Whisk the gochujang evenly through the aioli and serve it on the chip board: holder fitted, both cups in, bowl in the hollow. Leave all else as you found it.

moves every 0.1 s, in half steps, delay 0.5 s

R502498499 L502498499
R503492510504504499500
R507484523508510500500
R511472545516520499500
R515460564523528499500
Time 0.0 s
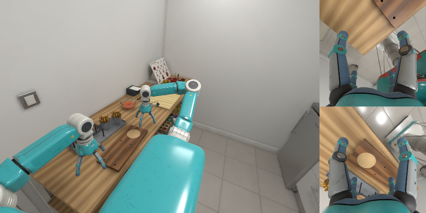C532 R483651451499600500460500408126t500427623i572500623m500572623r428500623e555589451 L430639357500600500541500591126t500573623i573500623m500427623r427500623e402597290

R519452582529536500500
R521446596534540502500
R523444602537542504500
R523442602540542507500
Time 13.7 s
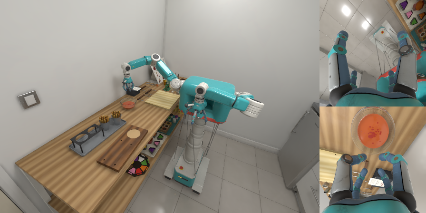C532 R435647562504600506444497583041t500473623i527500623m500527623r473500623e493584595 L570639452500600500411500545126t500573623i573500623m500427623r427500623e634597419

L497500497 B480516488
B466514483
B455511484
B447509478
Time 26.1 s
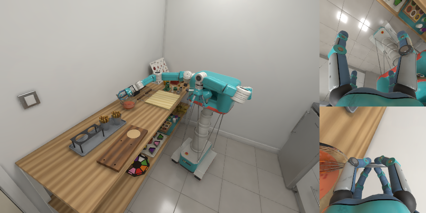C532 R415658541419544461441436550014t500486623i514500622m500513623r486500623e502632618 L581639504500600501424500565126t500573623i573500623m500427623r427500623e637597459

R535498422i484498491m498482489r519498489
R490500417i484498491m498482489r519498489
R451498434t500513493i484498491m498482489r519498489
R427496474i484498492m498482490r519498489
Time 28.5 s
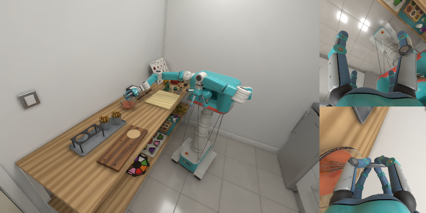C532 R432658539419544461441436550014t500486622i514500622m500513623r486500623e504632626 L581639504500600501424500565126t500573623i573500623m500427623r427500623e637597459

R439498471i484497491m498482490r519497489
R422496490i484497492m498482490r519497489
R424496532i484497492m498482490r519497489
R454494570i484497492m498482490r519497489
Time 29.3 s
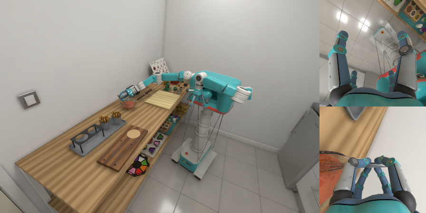C532 R419658537419544461441436550014t500486622i514500622m500514623r486500623e503634618 L581640504500600501424499565126t500573623i573500623m500427623r427500623e637597459

R536496439i484497491m498482490r519497489
R490498438i484497491m498482490r519497489
R456498465i484497491m498482490r519497489
R456496507i484497492m498482490r519497489
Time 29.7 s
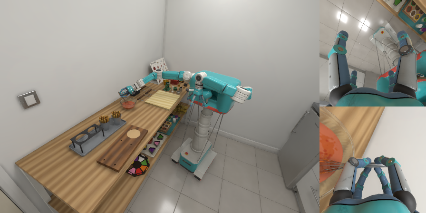C532 R421658551419544461441436550014t500486622i514500623m500514623r486500623e505630630 L581639504500600501424500565126t500573623i573500623m500427623r427500623e637597459

R474496544i485497492m498482490r519497489
R507496552i485497492m498482490r519497489
R543496533i484497492m498482490r519497489
R548496494i484497492m498482490r519497489
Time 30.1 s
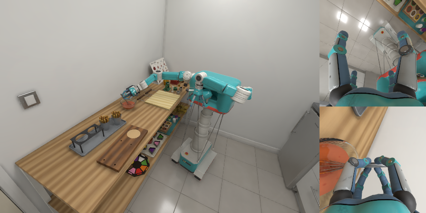C532 R426658542419544461441436550014t500486622i514500622m500514623r486500623e504632626 L581639504500600501424500565126t500573623i573500623m500427623r427500623e637597459

R531496457i484497492m498482490r519497489
R492498452i484497491m498482490r519497489
R458498471i484497491m498482490r519497489
R457498509i484497491m498482490r519497489
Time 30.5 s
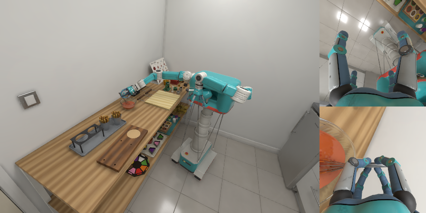C532 R421658547419544461441436550014t500486622i514500623m500514623r486500623e504631628 L581639504500600501424500565126t500573623i573500623m500427623r427500623e637597459

R474496545i485497492m498482490r519497489
R509494551i485497492m498482490r519497489
R545494530i485497492m498482490r519497489
R557498495i485497492m498483490r519497489
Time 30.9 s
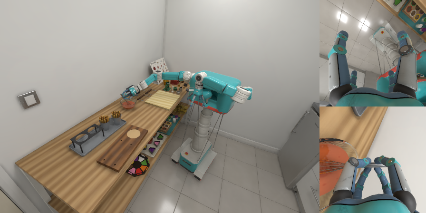C532 R425658541419544461441436550014t500486622i514500623m500514623r486500623e504632626 L581639504500600501424500565126t500573623i573500623m500427623r427500623e637597459

R550496460i485497492m498483490r519497489
R516498437i485497491m498483490r519497489
R475498432i485497491m498483490r519497489
R443498463i485497492m498483490r519497489
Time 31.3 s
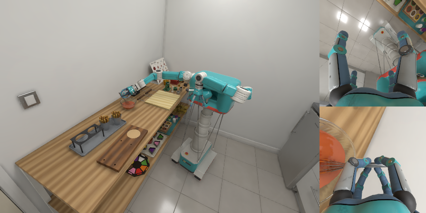C532 R422658548419544461441436550014t500486622i514500622m500514623r486500623e504631628 L581639504500600500424500565126t500573623i573500623m500427623r427500623e637597459

R425498506i485497492m498483490r519497489
R437496553i485497492m498483490r519497489
R466494581i485497492m498483490r519497489
R513494584i485497492m498483490r519497489
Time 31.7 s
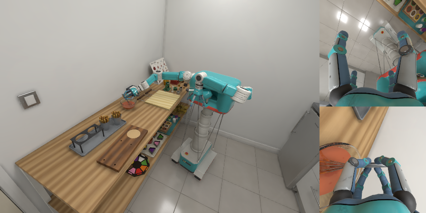C532 R429658539419544461441436550014t500486622i514500622m500514623r486500623e504632627 L581639504500600501424500565126t500573623i573500623m500427623r427500623e637597459

R554494569i485497492m498483490r519497489
R578496529i485497492m498483490r519497489
R583496485i485497492m498483490r519497489e508482527
R560498444i485497492m498483490r519497489e495510483
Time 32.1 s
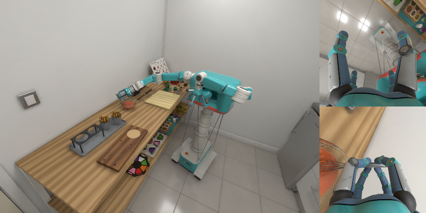C532 R415658543419544461442436550014t500486622i514500622m500514623r486500623e503634619 L581639504500600501424500565126t500573623i573500623m500427623r427500623e637597459

R526498419i485497492m497483490r519497489e482530441
R482498420i485496492m497483490r519497489
R444500440i485496492m497483490r519497489
R423496482i485496492m497483490r519497489
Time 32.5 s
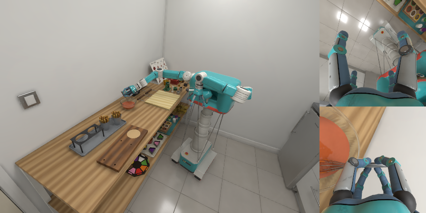C532 R427658553419544461441436550014t500486622i514500622m500514623r486500623e506628635 L581639504500600500424500565126t500573623i573500623m500427623r427500623e637597459

R422498526i485496492m497483490r519497489
R460496567i485496492m497483490r519497489
R506494588i485496492m497483490r519497488
R520494567i485496492m497483490r519497488
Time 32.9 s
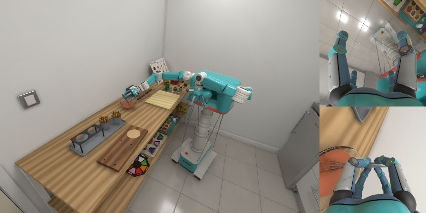C532 R429658537419544461441436550014t500486622i514500622m500514623r486500623e504632625 L581639504500600501424500565126t500573623i573500623m500427623r427500623e637598459

R512496526i485496492m497483490r519496489
Ri485496492m497483490r518496489
Ri485496492m497483490r518496489
Ri485496492m497483490r518496489
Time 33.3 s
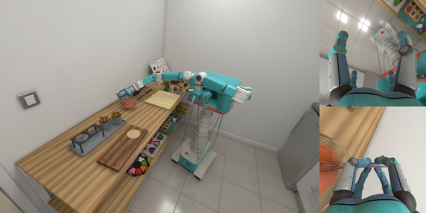C532 R416658542419544461441436550014t500486622i514500622m500514623r486500623e503632621 L581639504500600501424500565126t500573623i573500623m500427623r427500623e637597459

Ri485496492m497483490r518496489
Ri485496492m497483490r518496489
Ri485496492m497483490r518496489
Ri485496492m497483490r518496489
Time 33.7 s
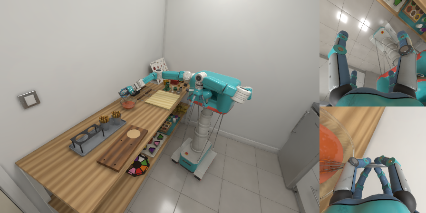C532 R419658550419544461441436550014t500486622i514500622m500513623r486500622e505630629 L581639504500600501424500565126t500573623i573500623m500427623r427500623e637597459

Ri485496492m497483490r518496489
R506480498i485496492m497483490r518496489
R510460491i485496492m497483490r518496489
R514436485i485496492m497483490r518496489
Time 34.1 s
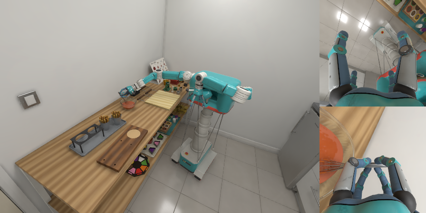C532 R419658550419544461441436550014t500486622i514500622m500513623r486500622e505630629 L581639504500600501424500565126t500573623i573500623m500427623r427500623e637597459

R518420482i485496492m497483490r518496489
R519414486499500498500i485496492m497483490r518496489
R519422494499500496500i485496492m497483490r518496489
R520450523499502490500i485496492m497483490r518496489
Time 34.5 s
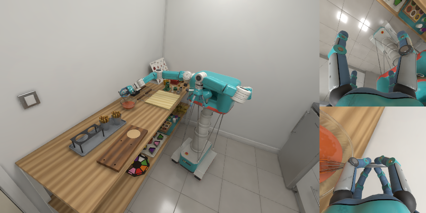C532 R419655550419544461441436550014t500486622i514500622m500513623r486500622e505629629 L581639504500600501424500565126t500573623i573500623m500427623r427500623e637597459

R520486559497506484500i485496492m497483490r518496489
R521508590496508478500i485496492m497483490r518496489
R524520608496510474500i485496492m497483490r518496489
R529522615498512471500i485496492m497483490r518496489
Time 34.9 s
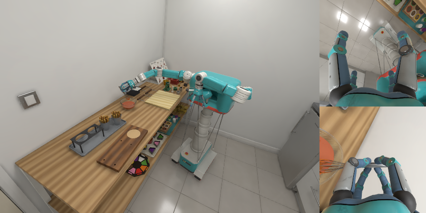C532 R423639546419544461441437550014t500486622i514500622m500513623r486500622e504623628 L581639504500600501424500565126t500573623i573500623m500427623r427500623e637597459

R529522617497512470500i485496492m497483490r518496489
R527522617497512470500i486496492m497483490r518496489
R529522617498514471500i486496492m497483490r518496489
R529524617498514471500i486496493m497483491r518496490
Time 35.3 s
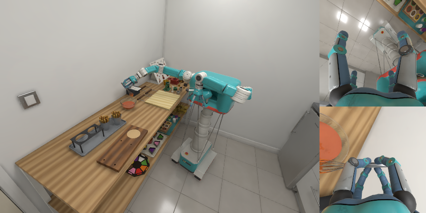C532 R427638561424554464436446554014t500486622i514500622m500513623r486500622e508616637 L581639504500600501424500565126t500573623i573500623m500427623r427500623e637597459

R529524615500514471500i485496493m497483491r518496490
R531524614500516471500i485496493m497483491r518496490
R534524613500516471500i485496492m497483490r518496489
R536522612500516473500i485496492m497483490r518496489e531482518
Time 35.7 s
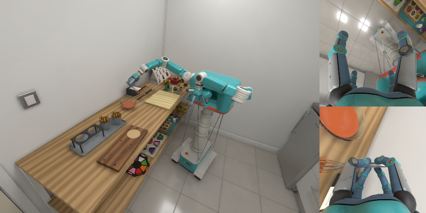C532 R433643583433568469431460560014t500486622i514500622m500513623r486500622e519602651 L581639504500600501424500565126t500573623i573500623m500427623r427500623e637597459

R538524612502516472500i485496492m497483490r518496489
R540526611504518472500i485496492m497483490r518496489
R544524610504518474500i485496492m497483490r518496489
R546522609505518475500t499514492i485496492m497483490r518496489
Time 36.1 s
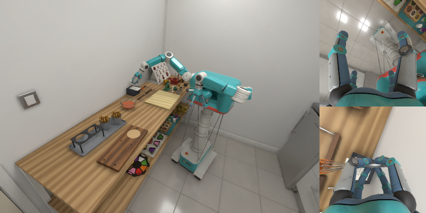C532 R439650608446581475431475568014t500486622i514500622m500514623r486500623e529590656 L581639504500600501424500565126t500573623i573500623m500427623r427500623e637597459

R548524609505518475500i485496492m497484490r518496489
R548526609507520475500i485496492m497484490r518496489
R548524609507520475500i485496492m497484490r518496489
R548524609509520476500i485496492m497484491r518496490
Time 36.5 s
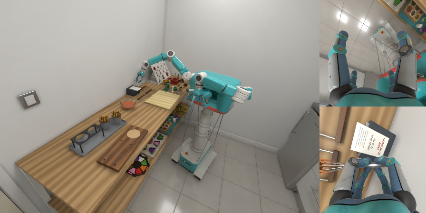C532 R448657636463592484438489578014t500486622i514500622m500514623r486500622e535586659 L581639504500600501424500565126t500573623i573500623m500427623r427500623e637597459

R547524607509520476500i485496492m497484491r518496489
R547528607509518476500i485496492m497484491r518496489
R545532606510518478500i485496492m497484491r518496489
R538542591509516483500i485496492m497484491r518496489
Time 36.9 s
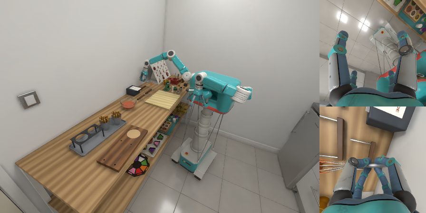C532 R459663660479597492449496586014t500486622i514500622m500514622r486500622e537585660 L581639504500600501424500565126t500573623i573500623m500427623r427500623e637597459

R532556570509512487500i485496492m497484491r518496489
R520564544506508492500i485496492m497484491r518496490
R510564520i485496492m497484491r518496490
R504552505i485496492m497484491r518496490
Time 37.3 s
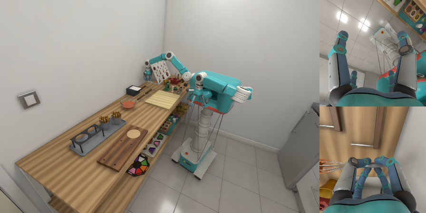C532 R469669684496600500461498592014t500486622i514500622m500514622r486500622e535589661 L581639504500600501424499565126t500573623i573500623m500427623r427500623e637597459

R502536501i485496492m497484491r518496489
R502518501i485496492m497484491r518496489
Ri485496492m497484491r518496489
Ri486496492m497484491r518496489
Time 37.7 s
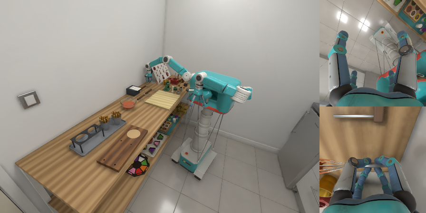C532 R475682698505600505469497595014t500486622i514500622m500514622r486500622e528597660 L581639504500600501424499565126t500573623i573500623m500427623r427500623e637597459

Ri485496492m497484491r518496490
Ri485496492m497484491r518496490
Ri486496493m497484492r518496490
Ri486496493m497484492r518496490
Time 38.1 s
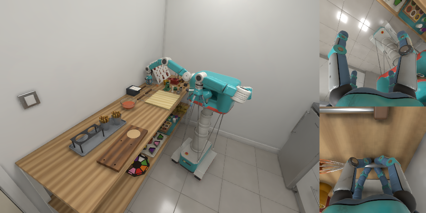C532 R475689698505600505469497595014t500486622i514500622m500514622r486500622e525602659 L581639504500600501424500565126t500573623i573500623m500427623r427500623e637597459

R500500500i486496492m497484491r518496489
Ri486496492m497484491r518496490
Ri486496492m497484491r518496490
Ri486496493m497484491r518496490
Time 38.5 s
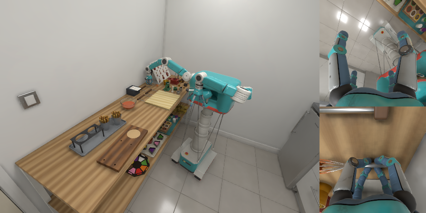C532 R475689698505600505469497595014t500486622i514500622m500514622r486500622e525602659 L581639504500600501424500565126t500573623i573500623m500427623r427500623e637597459

Ri486496493m497484491r518496490
Rt500509496i490497496m498489495r512497494
Rt500502499i498499499m499497499r503499499
Rt500499500i501500500m500501500r499500500
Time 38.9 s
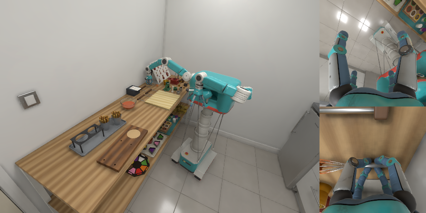C532 R475689698505600505469497595014t500486622i514500622m500514623r486500622e525602659 L581639504500600501424500565126t500573623i573500623m500427623r427500623e637597459

Rt500498500i502500500m500502500r498500500
R500500500t500497500i503500500m500503500r497500500
Rt500494500i506500500m500506500r494500500
Rt500484500i517500500m500516499r485500499
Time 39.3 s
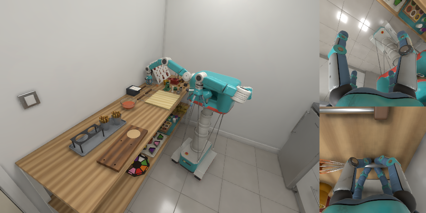C532 R475689698505600505469497595014t500486622i514500622m500514623r486500623e525602659 L581639504500600501424500565126t500573623i573500623m500427623r427500623e637597459

Rt500480500i520500500m500517499r483500499
Rt500481500i521500500m500511500r488500500
Rt500486500i517500501r495500501
Rt500491500
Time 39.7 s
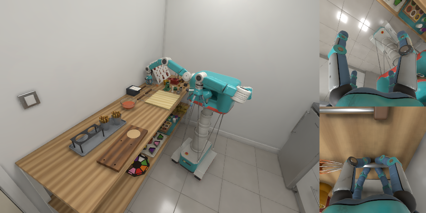C532 R475689698505600505469497595020t500484622i516500622m500517623r483500623e525602659 L581639504500600501424500565126t500573623i573500623m500427623r427500623e637597459

Rt500502500i499500501m500496499r504500499
R498496501t500512499i488500499m500488497r512500497
R498480499t500518497i479500495m500481493r519500493
R499456498t500515497i480500495m500483494r517500494
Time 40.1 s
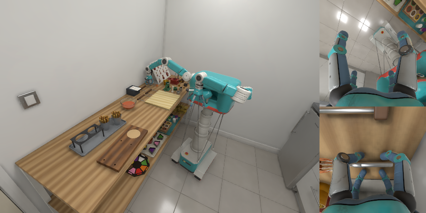C532 R475689698505600505469497595054t500464622i533500621m500532623r468500623e525602659 L582639504500600501424499565126t500573623i573500623m500427623r427500623e637597459

R500430494t500499502i504500503m500509503r491500503
R499418482i512500504r485500505
R498420452498500501500i513500504
R498424423497500503500
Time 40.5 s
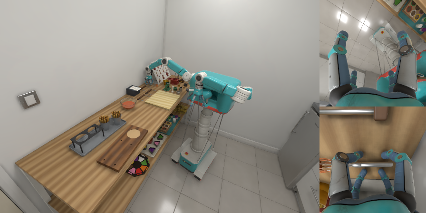C532 R475689698505600505469497595046t500466622i531500622m500526621r474500622e525602659 L581639504500600501424500565126t500573623i573500623m500427623r427500623e637597459

R499424406495500504500
R499426402495502504500e541454498
R498430404495502504500
R497438415495500504500
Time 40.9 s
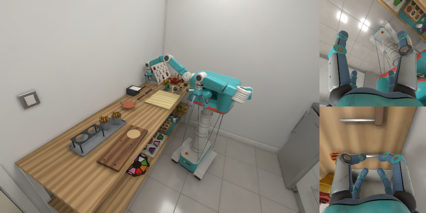C532 R474674694505600505469497595043t500470623i528500622m500527623r473500623e530595660 L581639504500600500424500565126t500573623i573500623m500427623r427500623e637597459

R500454439497500503500
R501472462
R499486484
hold
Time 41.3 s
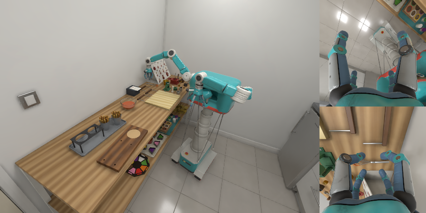C532 R474658674502600502469499595049t500469624i531500623m500531623r468500623e539583660 L581639504500600500424500565126t500573623i573500623m500427623r427500623e637597459

hold
hold
hold
B501500501
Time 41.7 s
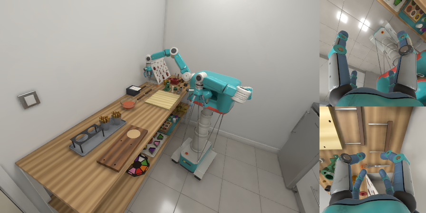C532 R474650662500600501469499595049t500469624i531500623m500531623r468500623e544577659 L581639504500600500424500565126t500573623i573500623m500427623r427500623e637597459

B506500505
B513500512
B521500521
R498498494 B529501529
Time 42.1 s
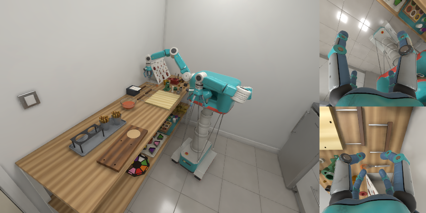C532 R474649661500600500469500595049t500469624i531500623m500531623r468500623e543577658 L581639504500600501424500565126t500573623i573500623m500427623r427500623e637597459

R499498496 B537501537
R499498496 B545502541
B551503546
B556504551
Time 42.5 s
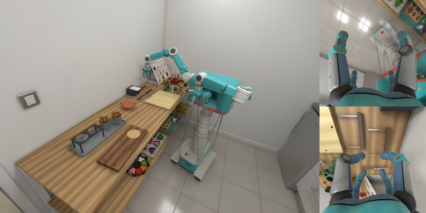C532 R470649656500600500467500594049t500469624i531500623m500531623r468500623e541577655 L580639500500600500423500563126t500573623i573500623m500427623r427500623e637597457

R499498498 L501498498 B561505553
B566506553
B568506553
B569507552
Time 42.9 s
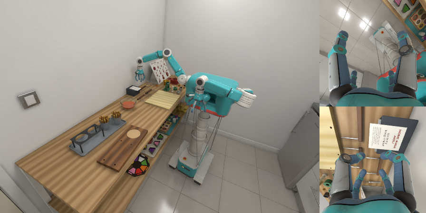C532 R451649623500600500457500590049t500469624i531500623m500531623r468500623e523577633 L577639480500600500416500555126t500573623i573500623m500427623r427500623e638597444

B569508549
B569509544
B567509541
B564510537
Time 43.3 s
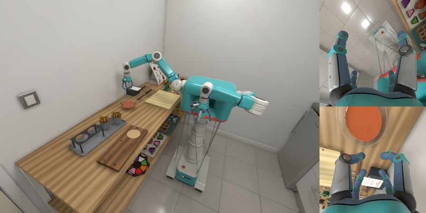C532 R430649573500600500443500582049t500469624i531500623m500531623r468500623e497578590 L577639453500600500409500541126t500573623i573500623m500427623r427500623e644597425

B561511532
B557511527
B552512523
B546512517
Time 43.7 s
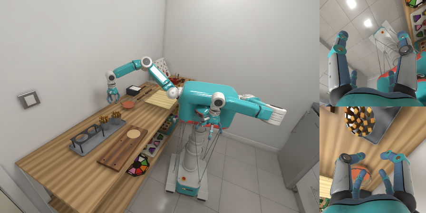C532 R413649498500600500426500568049t500469624i531500623m500531623r468500623e477578536 L584639414500600500402500519126t500573623i573500623m500427623r427500623e654597404

R500498506 B540513510
L499496504 B533514503
B526514497
B517515490
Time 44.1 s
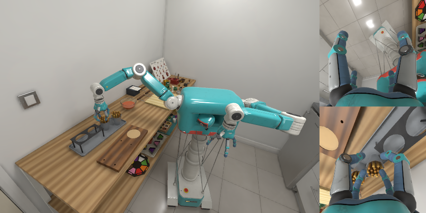C532 R411649448500600500417500556049t500469624i531500623m500531623r468500623e468577489 L592639389500600500400500505126t500573623i573500623m500427623r427500623e664597388

hold
R499496509 L499496509 B507515479
B510514482
R503498495 B514514471
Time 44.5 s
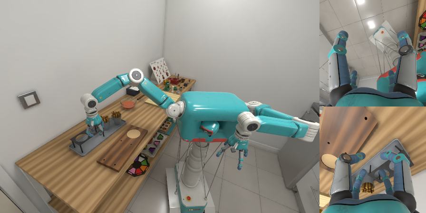C532 R414650410500600501412500547049t500469624i531500623m500531623r468500623e466577459 L600639371499600501400499494126t500573623i573500623m500427623r427500623e671597378

B517513455
R499498504 B521512437
R497498511 L497494509 B525510426
B529508416
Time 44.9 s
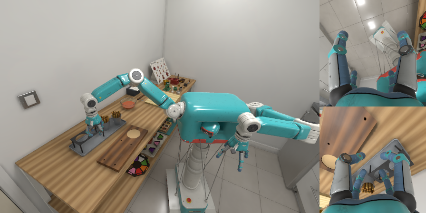C532 R413649412500600500413500549049t500469624i532500623m500531623r468500623e467577457 L599639369500600500400500496126t500573623i573500623m500427623r427500623e671597373

R497500497 B532507406
L500498500 B536505399
R501496504 B538502397
B539499396
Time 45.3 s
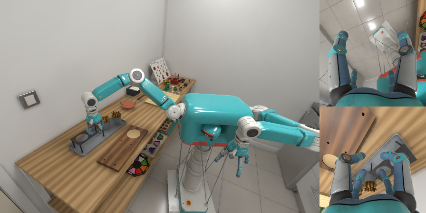C532 R411649418500600500416500555049t500469624i532500623m500531623r468500623e468577458 L594639362499600500400499503126t500573623i573500623m500427623r427500623e667598363

L498500499 B540498396
B541495403
B540492412
B539491418
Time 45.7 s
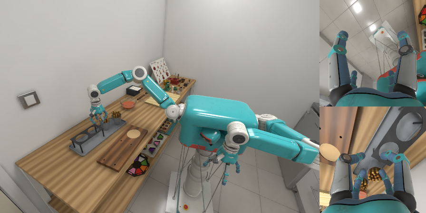C532 R408649443500600500429500570049t500469624i532500623m500531623r468500623e471577470 L576639352499600500403499523126t500573623i573500623m500427623r427500623e649597340

B538489430
R500498500 B536487447
B532485454
R498498501 B529485457
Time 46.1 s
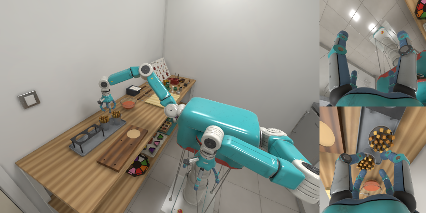C532 R414649479500600500451500587049t500469624i532500623m500531623r468500623e481577487 L549639345500600500413499549126t500573623i573500623m500427623r427500623e617597314

R502496501 B526483467
R499498498 B524481475
B521481480
B518480488
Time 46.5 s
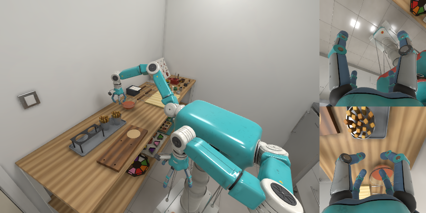C532 R426650508500600500475500597049t500469624i532500623m500531623r468500623e494577500 L522639344500600501428500570126t500573623i573500623m500427623r427500623e579597297

R500496500 B514479499
L502496499 B510478509
hold
L504496501
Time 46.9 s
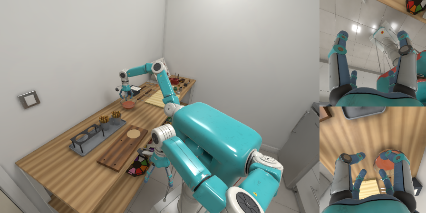C532 R437650524500600500491500600049t500469624i532500623m500531623r468500623e504577505 L506639347500600501440500580126t500573623i573500623m500427623r427500623e553597290

hold
hold
hold
hold
